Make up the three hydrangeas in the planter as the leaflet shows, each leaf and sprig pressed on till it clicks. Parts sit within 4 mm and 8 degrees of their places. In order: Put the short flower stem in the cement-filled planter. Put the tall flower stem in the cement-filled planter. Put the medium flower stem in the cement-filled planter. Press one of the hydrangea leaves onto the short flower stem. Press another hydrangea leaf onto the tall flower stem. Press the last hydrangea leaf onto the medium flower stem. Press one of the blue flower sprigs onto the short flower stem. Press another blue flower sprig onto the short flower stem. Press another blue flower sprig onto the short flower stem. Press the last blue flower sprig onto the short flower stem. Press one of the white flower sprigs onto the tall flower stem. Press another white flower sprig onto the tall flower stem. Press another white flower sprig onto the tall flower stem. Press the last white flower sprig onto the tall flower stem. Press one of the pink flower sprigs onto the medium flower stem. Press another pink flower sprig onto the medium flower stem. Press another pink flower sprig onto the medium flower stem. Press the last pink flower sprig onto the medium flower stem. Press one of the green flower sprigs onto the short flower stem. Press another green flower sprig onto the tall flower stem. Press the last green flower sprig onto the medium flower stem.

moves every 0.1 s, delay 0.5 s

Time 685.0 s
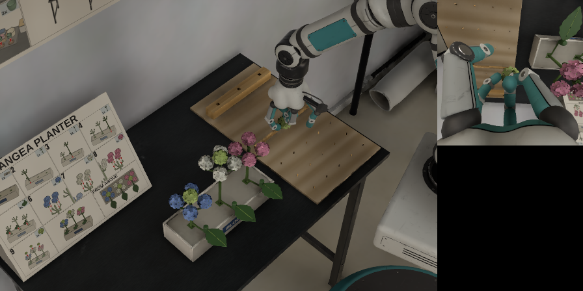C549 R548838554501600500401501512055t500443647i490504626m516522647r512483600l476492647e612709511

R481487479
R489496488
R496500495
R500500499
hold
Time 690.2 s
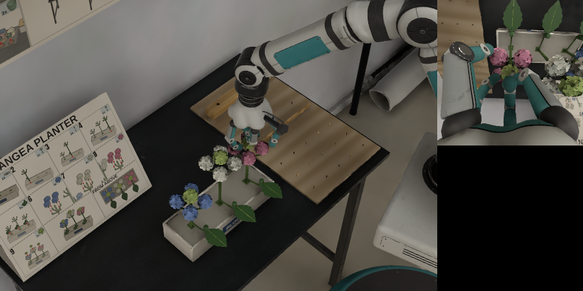C549 R524833534500600501401500513055t500443647i490504626m517522648r512483600l472491648e603711505

hold
R501489501
R502477500
R505465497
R508458493
R510454491
R511453491
R511454491
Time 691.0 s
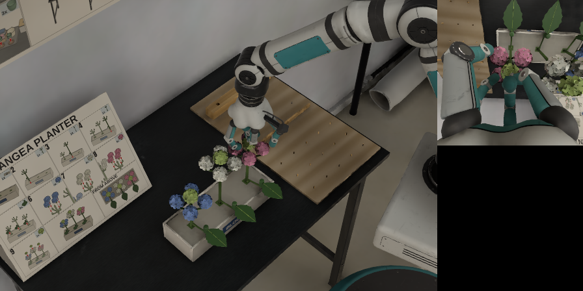C549 R524830534500600501401500513057t500443647i490504626m518525647r512483600l471491647e605710504

R511456491
R509464493
R507473495
R504486497
hold
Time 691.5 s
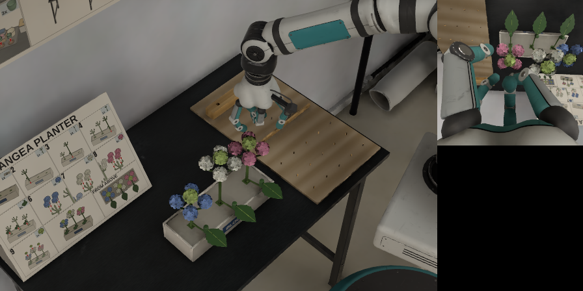C549 R528810530499600501401499513057t500443647i490504626m518525647r512483600l471491647e616706499

R501499501
hold
Rt500514500i515495510m508510500r492512521l487496500
Rt500510500i552482520m510513500r468545544l484495500
Rt500505500i556481519m511515500r461554544l482494500
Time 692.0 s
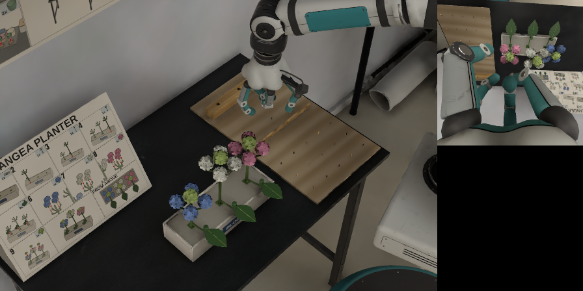C549 R531793526500600501401500513057t500443647i490504626m518525647r512483600l471491647e625703496

Rt500494500i545485511m509512500r467545528l485495500
Rt500490500i523492503m508511500r477531509l487496500
Rt500489500i519494500m507510500r484521502l488496500
Rt500489500i516495500m507510500r487517501l488496500
Rt500489500i516495500m507510500r490514500l489496500
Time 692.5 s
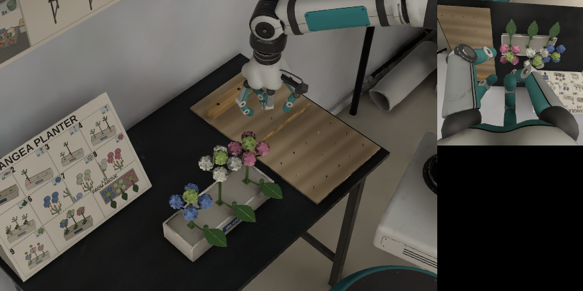C549 R531793527500600501401500513044t500453647i514496641m525534647r499501629l461487647e625704496

Rt500488500i514496500m507510500r492512500l489496500
Rt500489500i512496500m507510500r493511500l489497500
Rt500489500i512496500m507510500r493510500l488497500
Rt500490499i511496499m507510499r493510499l488497499
Rt500488499i511496499m507510499r493510499l488496499
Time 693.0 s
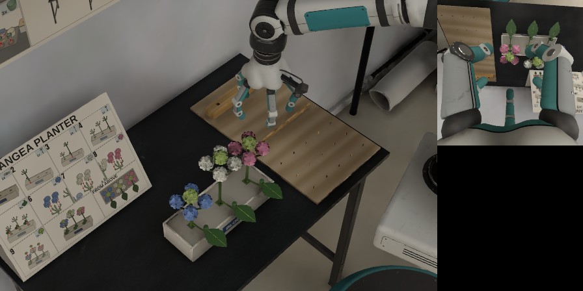C549 R531793527500600501401500513105t500439647i557482647m536549647r465548647l442481647e625704496

Rt500488500i511496500m507510500r493510500l489496500
Rt500493501i509497500m506508500r494508500l491497500
Rt500497501m503504500
Rt500498500
Rt500497499
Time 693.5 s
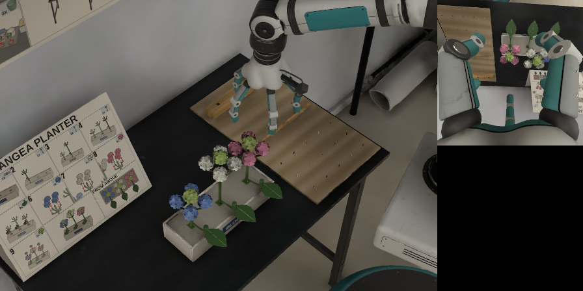C549 R531793527500600501401500513138t500423647i573476647m545562647r455562647l427477647e625704496

Rt500498499
hold
hold
hold
hold
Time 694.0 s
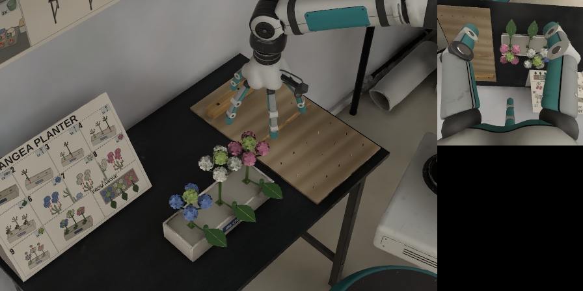C549 R531793527500600501401500513158t500412647i585472647m553573647r447573647l414472647e625704496

R507509497
R514521493
R521533489
R526540487
R528544486
R528545486
R526545486
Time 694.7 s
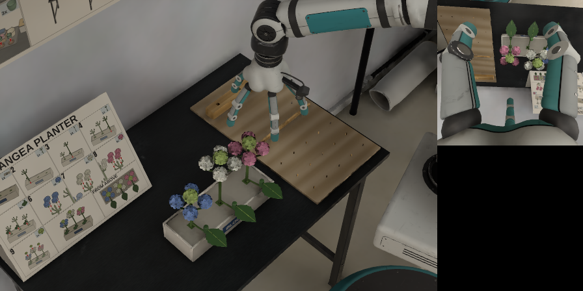C549 R534798525500600501401500513158t500410646i585472647m553573647r447573647l414472647e626703495

R522542488
R511536494
R500528500
R495516502
R494505503
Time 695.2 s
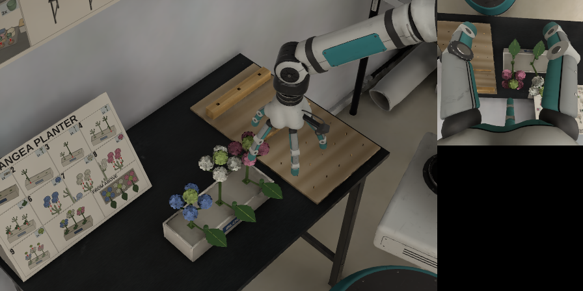C549 R547821517500600501401500513158t500410646i585472647m553573647r447573647l414472647e629703494

R496499503
R497499502
R498499501
R500499500
R504500498
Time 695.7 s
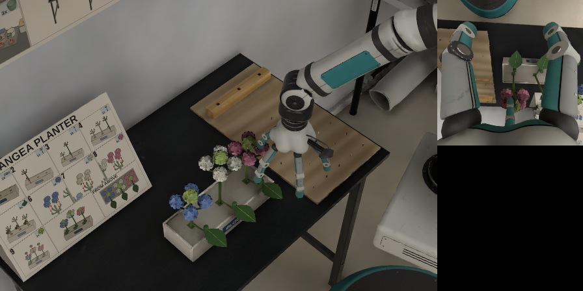C549 R548834516500600501401500513158t500410646i585472647m553573647r447573647l414472647e623704496

R508500496r501499500
hold
hold
hold
R505491499r499501500
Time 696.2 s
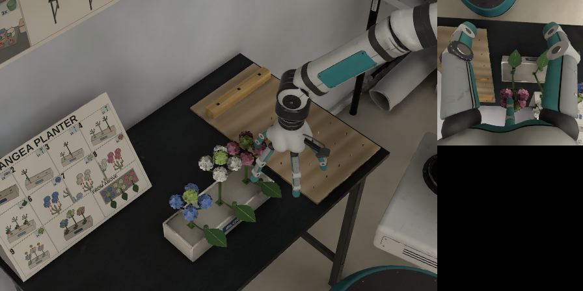C549 R546834516500600501401500513158t500410646i585472647m553573647r447573647l414472647e621704496

R507481499
R501473502
R492469507
R485465511
R481462514
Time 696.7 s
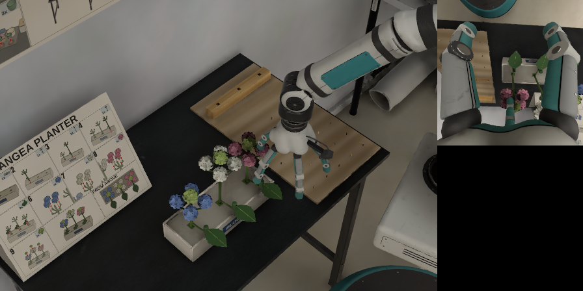C549 R548833515500600501401500513158t500410646i585472647m553573647r448572647l414472647e623704496

R479460515
R479460514
R480461513
R481463513
R485470511
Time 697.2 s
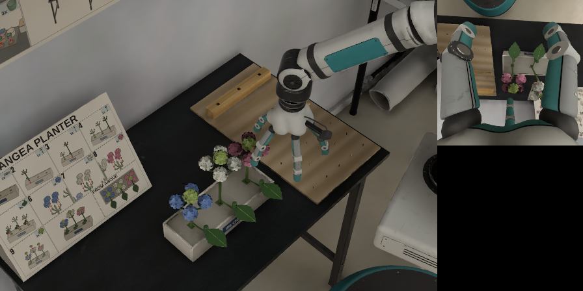C549 R543815519500600501401499513158t500410646i585472647m553573647r447573647l414472647e629703494

R490478508
R495488505
hold
hold
R502499500
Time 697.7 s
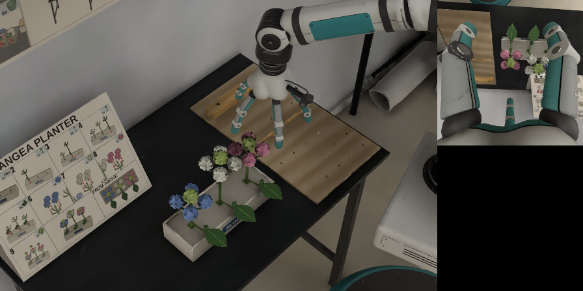C549 R533797525500600501401500513158t500410646i585472647m553573647r447573647l414472647e627703495

hold
hold
Rt500502500i495502501m497496501r501499500l503501500
Rt500519506i484505505m490487505r510487505l516505505
Rt500526507i484505505m490487505r510487505l516505505
Rt500526506i484505504m490486504r510486505l516505504
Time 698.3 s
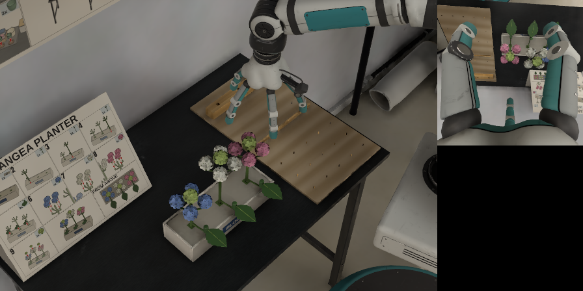C549 R531793527500600501401500513158t500410646i585472647m553573647r447573647l414472647e625704496

Rt500526503i484505503m490486503r510486503l516505503
Rt500527501i484505502m490486502r510486502l516505502
Rt500526499i484505501m490486501r510486502l516505501
Rt500519497i484505500m490486500r510486500l516505500
Rt500512496i484505499m490486499r510486499l516505499
Rt500510495i484505498m491487498r510486498l516505498
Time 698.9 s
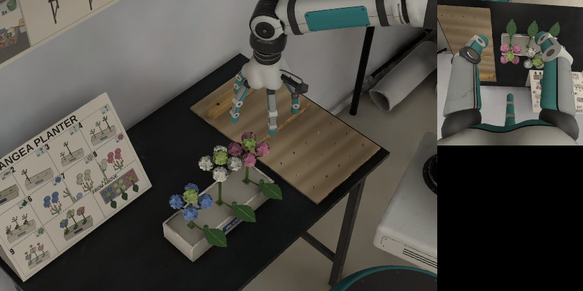C549 R531793527500600501401500513128t500433653i570477651m543560651r456561651l429477651e625704496

Rt500509495i485505498m493490498r510487498l513504498
Ri489504498m495493498r510487497l510503498
Ri492503497m496494497r509487496l507502497
Ri495502497r509487495l505502497
Ri496501497m497496497r509487494l504502497
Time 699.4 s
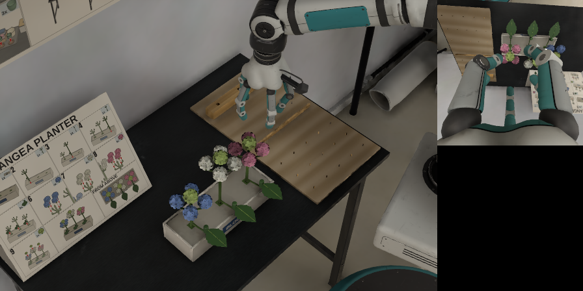C549 R531793527500600501401500513073t500467651i547484653m529540653r470541653l452484653e625704496

Ri497501498m498497498r509488494l504501498
Rr509488492
Rr508489492
Rr508489491
Rr507490491
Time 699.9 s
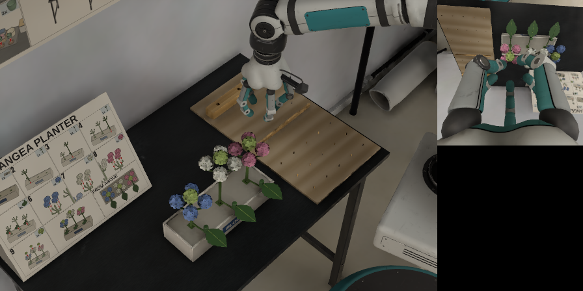C549 R531793527500600501401500513042t500476647i531490649m520528649r484522649l467489649e625704496

Rr507490490
Rr507491489
Rr506491489
Rr506492488
Rr505492488
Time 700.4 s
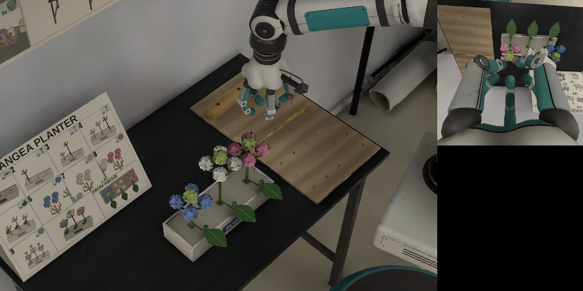C549 R531793527500600501401500513025t500475647i528491647m518525647r496505638l471490647e625704496

Rr505493488
Rr504494488
Ri497501500r502498497
Ri494502501r502498492
Ri486505493r501499493
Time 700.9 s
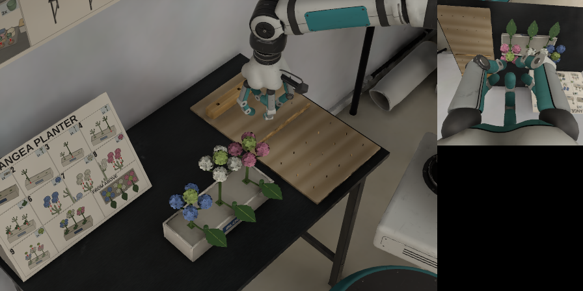C549 R531793527500600501401500513028t500476646i528491647m518525647r506492623l471490647e625704496

Ri486505493r501499493
Ri486505493r500499494
Ri488504493
Ri489504493
Ri489503492
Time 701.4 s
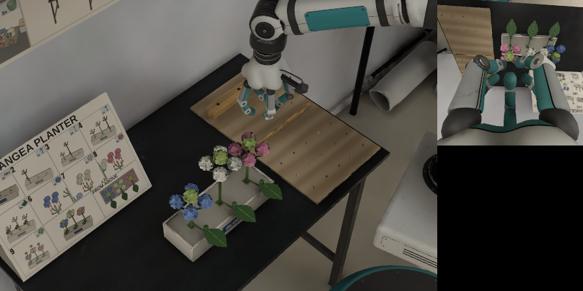C549 R531793527500600501401500513034t500476646i526491647m518525647r511484610l471490647e625704496

Ri490503494
Ri491503495
Ri491503495
Ri491503494
Ri492503494
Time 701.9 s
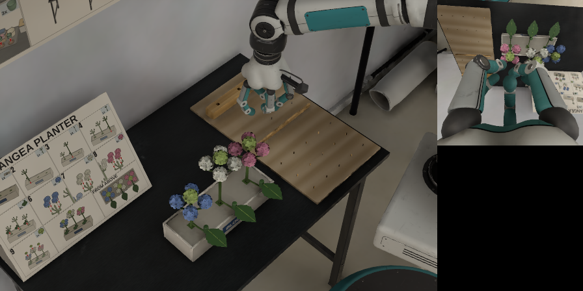C549 R531793527500600501401500513035t500476646i505499636m518525647r512483601l471490647e625704496

hold
hold
hold
Ri498500497
hold
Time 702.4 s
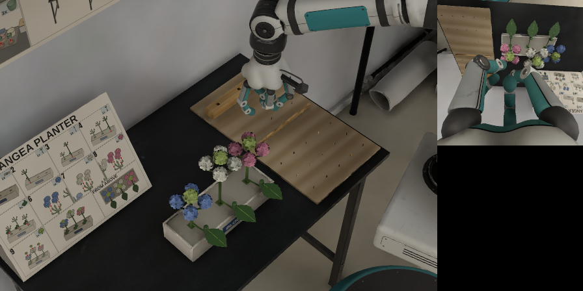C549 R531793527500600501401500513035t500476646i493502629m518525647r512483601l471490647e625704496

hold
R501502501500502500500
R500505502500506500500
R499510502499511500500
R498514503499516500500
R497516503500518500500
R497517503500519500500
R498517503500519500500
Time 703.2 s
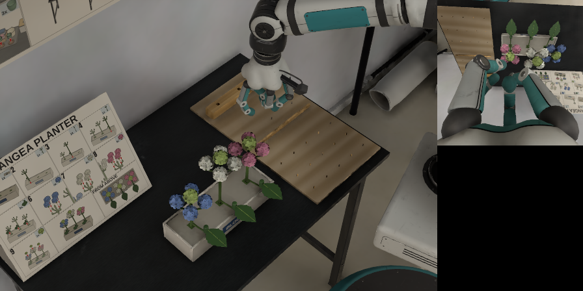C549 R531794527500600501401500515035t500476646i489503626m518525647r512483600l471490647e625704496

R498517504500519500500
R497516504500519500500
R497517503500519501500
R497517503500519501500
R498516503500519500500
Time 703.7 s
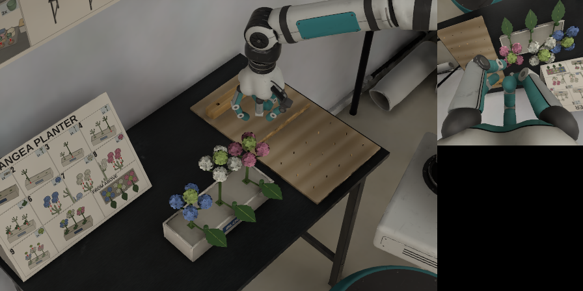C549 R529803528500600500412500547035t500476646i489503626m518525647r512482600l471490647e619705498

R497516504500519500500
R497516504500518501500
R498516503500518500500
R498515502500518500500
R498515502500515500500
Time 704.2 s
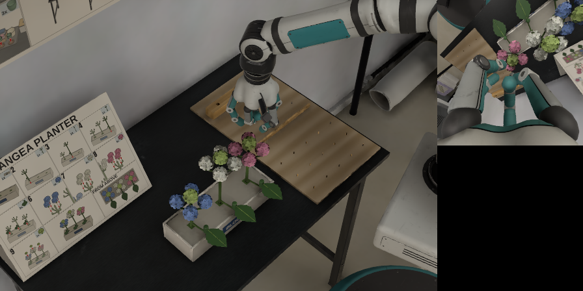C549 R527812529500600500431500573035t500476646i489503626m518525647r512482600l471490647e615706500

R499514502500510501500
R501510502500505501500
R501504501
hold
hold
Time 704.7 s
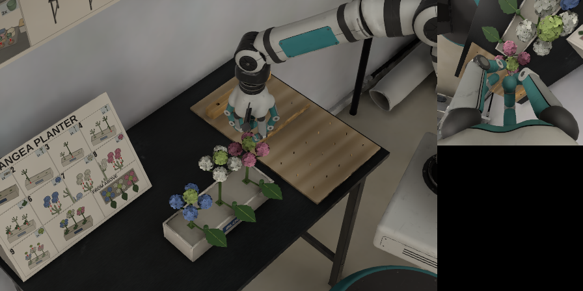C549 R525821531501600500459501591035t500476646i489503626m518525647r512482600l471490647e609708502

R502500500
R502507500
R501514500
R501517500
R502514500
R502508501
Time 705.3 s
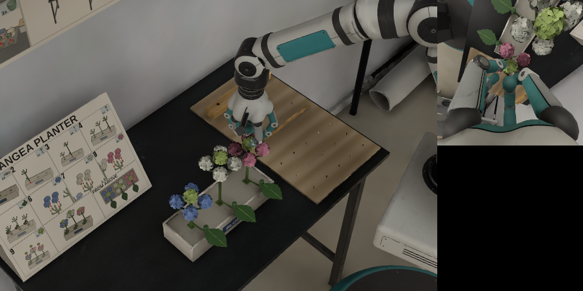C549 R524825531500600500466500594035t500476646i489503626m518525647r512482600l471490647e607709503

hold
hold
hold
Rm498497500l503501500
hold
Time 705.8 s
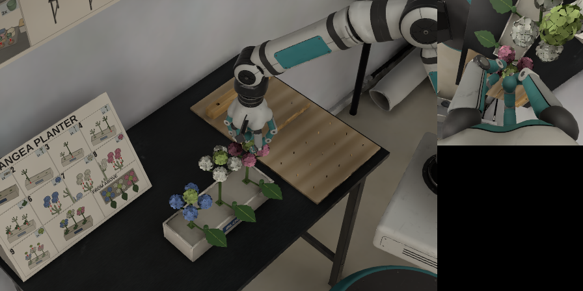C549 R524831531500600500465500594035t500476646i489503626m518525647r512482600l471490647e604711504

Rm497497499
Rl504501500
hold
Rm499498500l504502499
R501499500m498497500l504503499
Rl505503498
Rm497496499l505504498
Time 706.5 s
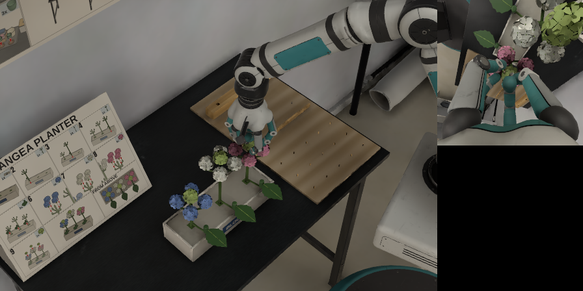C549 R524832531500600500465500594033t500476646i489503626m517523647r512482600l473491647e603711504

Rm496496498l505504497
hold
hold
hold
R501498501500499500500
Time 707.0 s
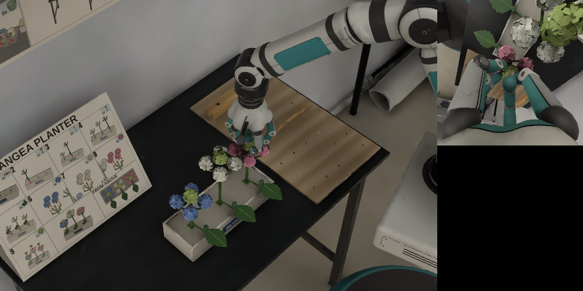C549 R524832531500600500465500594033t500476646i489503626m517522648r512482600l475492647e603711504

R500497501
R500497501500499500500
R500498501
R500499502
R499500503
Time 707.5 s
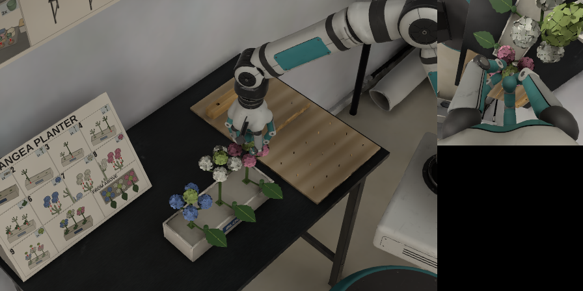C549 R524832531500600500465500594033t500476646i489503626m517522647r512482600l476493647e603711504

R499500503
R499500502
R500500501
R501500501
hold
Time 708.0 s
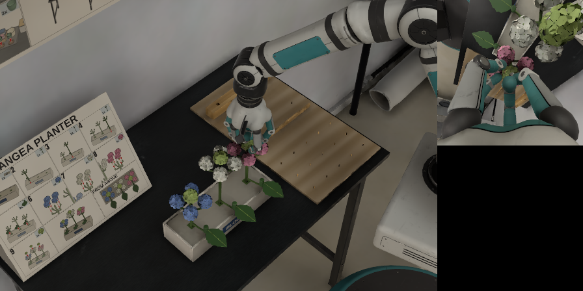C549 R523832532500600500464500593033t500476646i489503626m517522647r512482600l476493647e603711504

hold
hold
Rm502503500l497499499
Rl497499500
hold
Rl496499500
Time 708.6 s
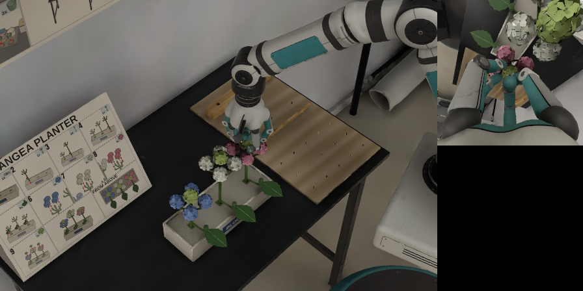C549 R523832533500600500464500593033t500476646i489503626m517522648r512482600l476493646e602712505

Rl497499500
Rm499500499
hold
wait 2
R501489500
R502478500
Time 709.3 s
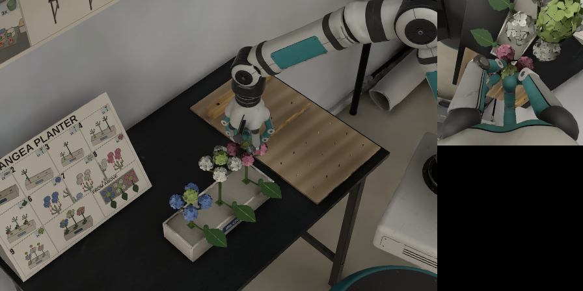C549 R523832533500600500464500593035t500476646i489503626m518524647r512482600l471491646e602712505

R505466497
R508458494
R510454492
R511454491
R511454491
R510456491
R509464493
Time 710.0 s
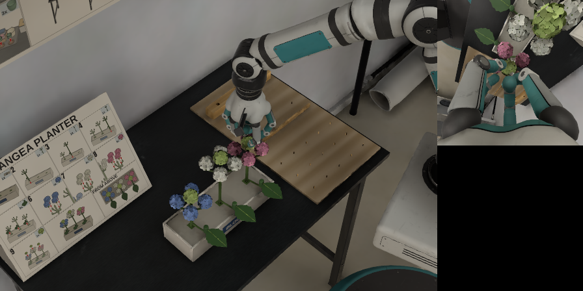C549 R523824532500600500464500593035t500476646i489503626m518524647r512482600l471491646e606709503

R507474495
R504486498
hold
hold
hold
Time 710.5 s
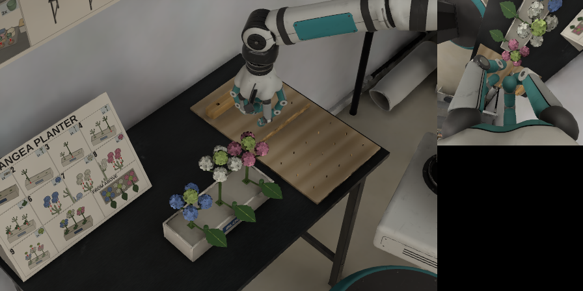C549 R528800527500600500464500593035t500476646i489503626m518525647r512482600l471491646e620705498

R502499500t500498500i516495512m498497500r492512525l504501500
Rt500494500i537488520m500499500r474536543l501500500
Rt500491500i535489518m502503500r473538541l497499500
Rt500489500i529490510m505507500r477533526l493497500
Rt500489500i522492503m506509500r485522511l490496500
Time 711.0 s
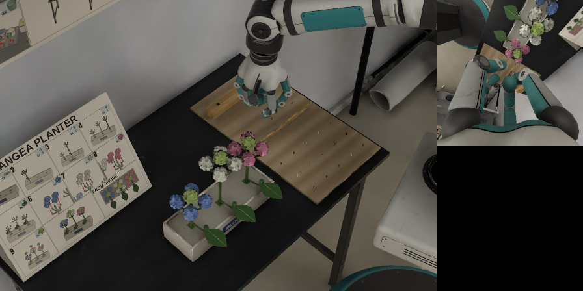C549 R529793526500600500464500593035t500476646i489503626m518525647r512482600l471491646e623704496

Rt500489500i518494501m507510500r487519505l489496500
Rt500489500i516495501m507510500r488517502l488496500
Rt500489500i514496500m507510500r489516501l488496500
Rt500488500i513496500m507510500r491513500l488496500
Rt500488500i512496500m507510500r492511500l488496500
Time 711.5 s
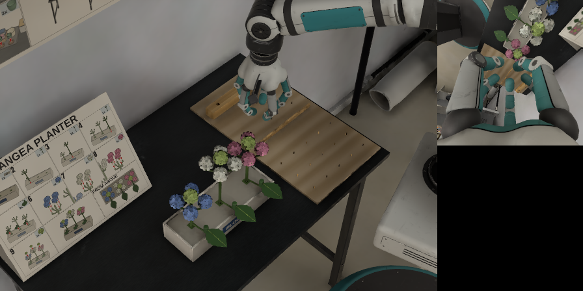C549 R529793525500600500464500593045t500466646i526492645m520527647r486519643l468490646e623704496

Rt500488500i512496500m507510500r492510500l488496500
Rt500489500i512496500m507510500r492510500l488496500
Rt500489500i512496500m507510500r492510500l489496500
Rt500489500i511496500m507510500r493510500l489496500
Rt500489500i511496500m507510500r493510500l489496500
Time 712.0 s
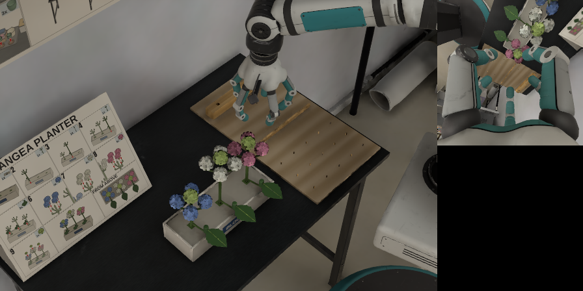C549 R529793525500600500464500593082t500450647i547485646m529540647r472539646l453485646e623704496

Rt500490500i511496500m507510500r493510500l488497500
Rt500490500i512496500m507510500r493510500l488497500
Rt500488500i511496500m507509500r493510500l489497500
Rt500487500i508497500m506508500l489496500
Rt500490500i508498500m505507500r495507500
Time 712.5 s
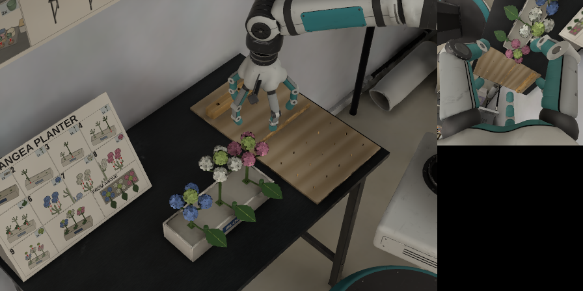C549 R529793525500600500464500593118t500433647i564480647m539554647r461554647l437479647e623704496

Rt500496500l495498500
Rt500498500i503499500
hold
hold
Rt500501500
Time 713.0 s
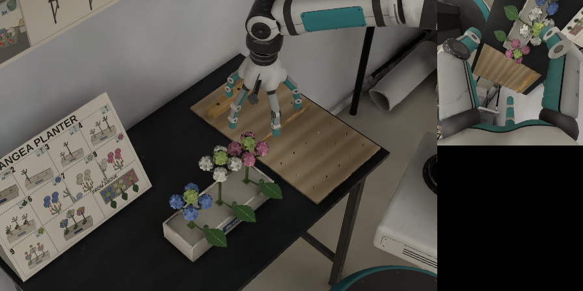C549 R529793525500600500464500593157t500413647i581473647m551570647r450569647l417473647e623704496

Rt500501500
hold
hold
hold
hold
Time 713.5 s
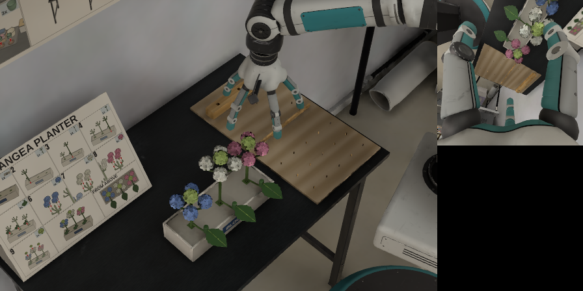C549 R529793525500600500464500593158t500409647i585472647m553573647r447573647l414472647e623704496

hold
hold
hold
hold
hold
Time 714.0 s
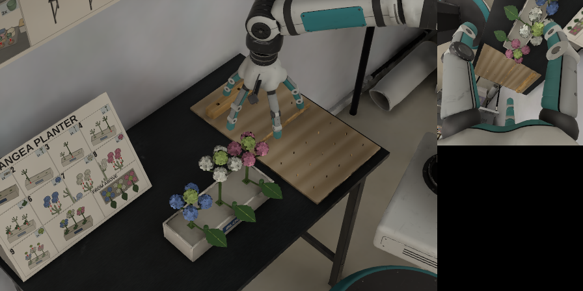C549 R529793525500600500464500593158t500410647i585472647m553573647r447573647l414472647e623704496

done
